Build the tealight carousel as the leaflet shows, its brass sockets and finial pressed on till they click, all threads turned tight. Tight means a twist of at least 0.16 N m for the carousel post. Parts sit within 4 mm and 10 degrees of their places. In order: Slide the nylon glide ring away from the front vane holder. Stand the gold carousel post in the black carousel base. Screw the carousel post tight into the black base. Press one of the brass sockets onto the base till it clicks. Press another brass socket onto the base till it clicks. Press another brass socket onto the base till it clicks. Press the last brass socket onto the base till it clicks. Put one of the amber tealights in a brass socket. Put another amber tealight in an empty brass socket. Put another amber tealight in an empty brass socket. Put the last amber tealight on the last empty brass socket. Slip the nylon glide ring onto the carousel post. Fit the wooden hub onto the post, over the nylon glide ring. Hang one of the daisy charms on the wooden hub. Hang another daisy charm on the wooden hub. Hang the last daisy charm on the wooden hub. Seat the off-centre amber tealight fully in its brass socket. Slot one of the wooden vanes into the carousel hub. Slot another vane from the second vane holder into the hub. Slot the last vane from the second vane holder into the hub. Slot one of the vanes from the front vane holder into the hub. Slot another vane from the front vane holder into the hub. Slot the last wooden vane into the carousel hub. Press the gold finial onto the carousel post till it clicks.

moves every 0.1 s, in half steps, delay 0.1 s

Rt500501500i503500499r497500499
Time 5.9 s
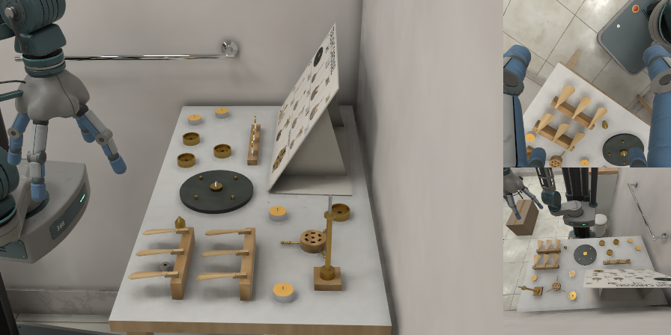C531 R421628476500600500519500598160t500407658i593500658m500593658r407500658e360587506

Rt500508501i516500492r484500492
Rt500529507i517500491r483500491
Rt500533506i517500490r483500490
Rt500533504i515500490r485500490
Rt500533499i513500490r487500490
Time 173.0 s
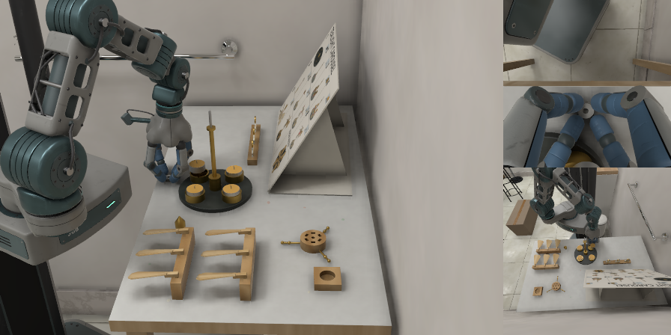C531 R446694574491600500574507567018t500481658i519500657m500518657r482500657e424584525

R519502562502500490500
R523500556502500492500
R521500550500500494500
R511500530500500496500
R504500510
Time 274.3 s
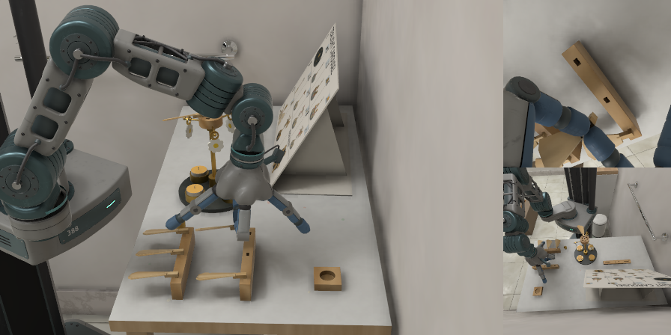C531 R489678493487599499513501401000t500490628i626500636m500509625r375500637e432583492

R479452562502464498500
R483454560502464498500
R487454560502464500500r499500499
R491462548500472500500r498500498
R495480526500486500500
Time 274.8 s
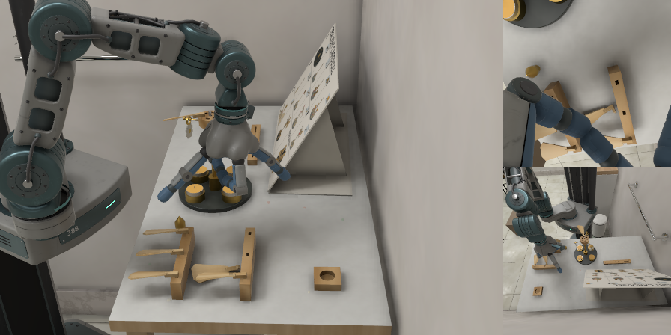C531 R484665509490599497545502411000t500492626i626500636m500505620r375500637e423578497

Rr498500498
hold
R500500500500500500500t500505498i499500500m500493499r499500498
Rt500510503i486500511m500494500r507500507
Rt500510503i485500512m500510510r515500513
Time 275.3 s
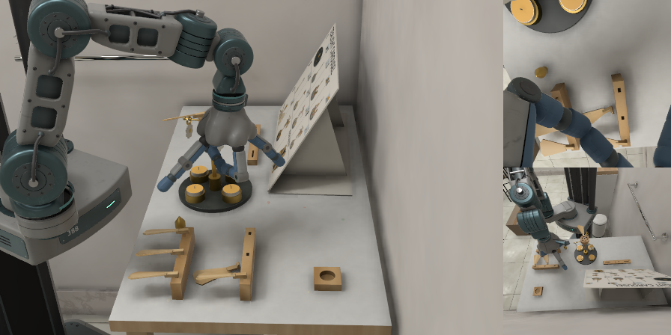C531 R483663512490599496551501414000t500491627i625500637m500505621r373500635e422577498

Rt500510503i484500511m500511510r515500512
Rt500510502i484500510m500511509r515500512
Rt500510502i483500509m500512509r516500510
Rt500510501i483500508m500512508r517500510
Rt500512498i483500507m500513508r517500509
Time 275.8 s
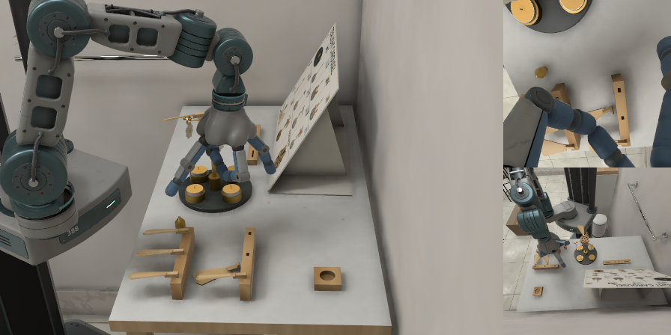C531 R483663512491599496551501414000t500501637i603500652m500516633r391500650e422577498

Rt500513494i482500506m500513507r518500508
Rt500514490i482500505m500513506r518500507
Rt500515487i482500504m500511505r518500506
Rt500513487i482500503m500508504r518500505
Ri482500502m500506504r519500504
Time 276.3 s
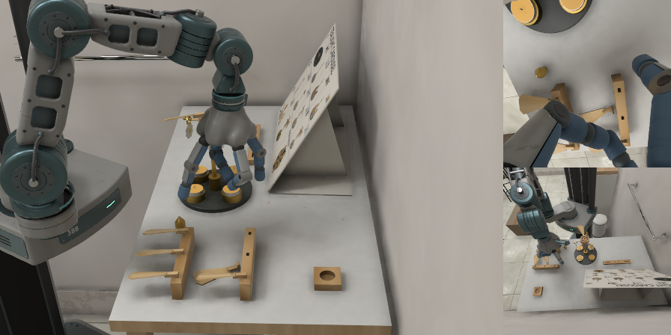C531 R483663512491599496551501414000t500520629i577500661m500535643r417500662e422577498

Rt500504496i482500501m500505504r519500503
R500502498500496500500i482500500m500505504r519500502
R500508490502488496500i482500499m500505504r519500501
R502514482502478494500i482500498m500505503r515500500
R502516476502472492500i482500497m500505503r512500499
